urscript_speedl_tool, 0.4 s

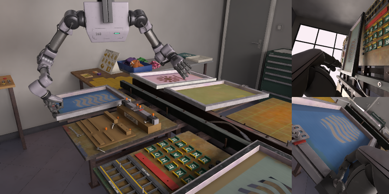R -581 628 1348, 0 100 -1, 66 0 75, 0, tips 15 35 109, 22 55 110, 5 44 74, -11 40 66, -27 37 59. L 235 386 1335, 62 74 -28, 13 26 96, 96, tips 15 12 123, 26 -105 124, 5 -106 125, -16 -106 122, -40 -102 103. Base. Camera 668, 0 36 93, 100 0 0

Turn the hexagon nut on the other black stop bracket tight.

speedl(in_tool([-0.002, -0.006, 0.001, 0.02, 0.02, 1.75]), a=5) # right
rq_move(254) # right
set_thumb([0.001, 0.014, -0.006]) # right
set_index([0.000, -0.007, -0.005]) # right
set_middle([0.000, 0.000, -0.007]) # right
set_ring([0.000, 0.000, -0.007]) # right
set_little([0.000, 0.000, -0.005]) # right
speedl(in_tool([0.000, 0.000, 0.000, 0.00, 0.00, 0.00]), a=5) # left
rq_move(0) # left
set_thumb([0.000, 0.000, 0.000]) # left
set_index([0.000, 0.000, 0.000]) # left
set_middle([0.000, 0.000, 0.000]) # left
set_ring([0.000, 0.000, 0.000]) # left
set_little([0.000, 0.000, 0.000]) # left
set_base([0.000, 0.000, 0.000])
